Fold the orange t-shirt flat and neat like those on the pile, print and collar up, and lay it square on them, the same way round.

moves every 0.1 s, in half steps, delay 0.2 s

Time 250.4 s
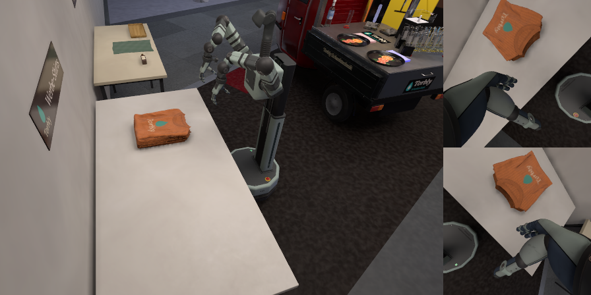C543 R492715666547587516417549473081t512490603i518587605m503589605r489591602e512644726 L513715604547587516582450527081t513510603i518410604m503410606r489410602e564644568

B489500500
hold
hold
hold
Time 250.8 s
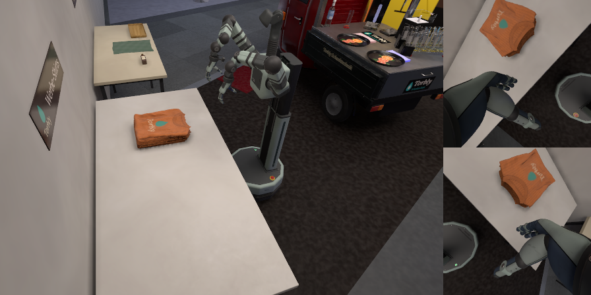C543 R498715668547587516417549473081t512490603i518587605m503589605r489591602e518644728 L519715606547587516582450527081t513510603i518410604m503410606r489410602e570644570

hold
hold
hold
hold
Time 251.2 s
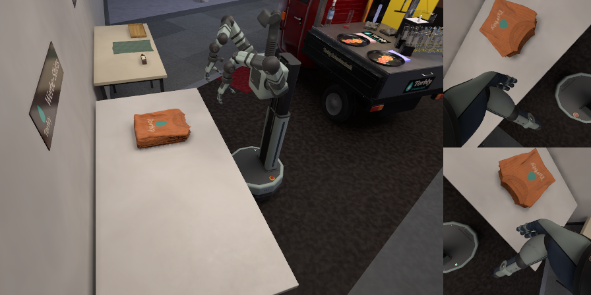C543 R497716668547587516418550473081t512490603i518587605m503589605r489591602e518644728 L518716606548586516582450527081t513510603i518410604m503410606r489410602e570644570

hold
R500500500 L500500500
hold
hold
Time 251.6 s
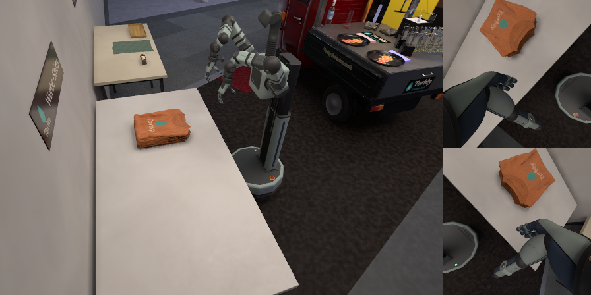C543 R497716668547587516418549473081t512490603i518587605m503589605r489591602e518644728 L518716606548587516582450527081t513510603i518410604m503410606r489410602e570644570

hold
hold
hold
hold
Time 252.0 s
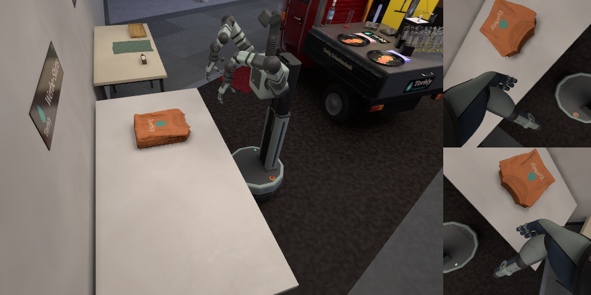C543 R498716668547587516418549473081t512490603i518587605m503589605r489591602e518644728 L519716606548587516582450527081t513510603i518410604m503410606r489410602e570644570

hold
hold
hold
hold
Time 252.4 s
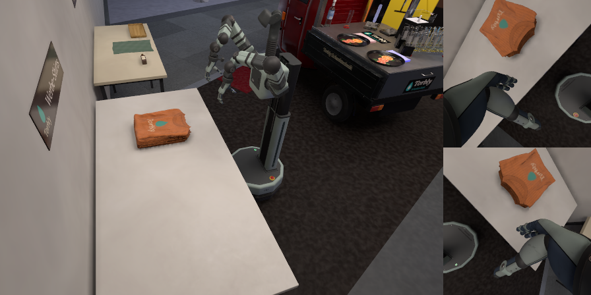C543 R498716668547587516418549473081t512490603i518587605m503589605r489591602e518644728 L518716606548586516582450527081t513510603i518410604m503410606r489410602e570644570

hold
hold
hold
hold
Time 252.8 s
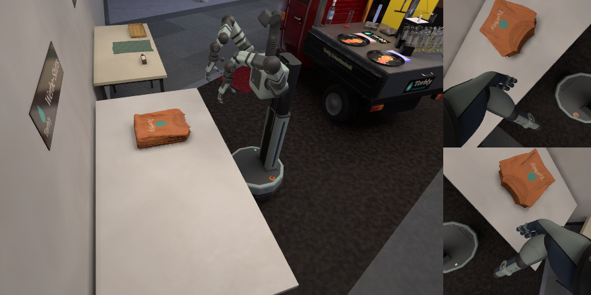C543 R498716668547587516418549473081t512490603i518587605m503589605r489591602e518644728 L518716606548587516582450527081t513510603i518410604m503410606r489410602e570644570

hold
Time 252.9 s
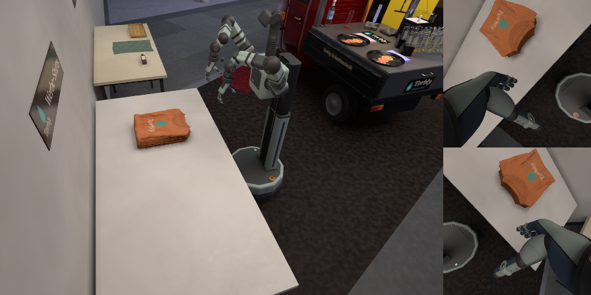C543 R498716668547587516418549473081t512490603i518587605m503589605r489591602e518644728 L518716606548587516582450527081t513510603i518410604m503410606r489410602e570644570

hold
hold
hold
hold
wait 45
done
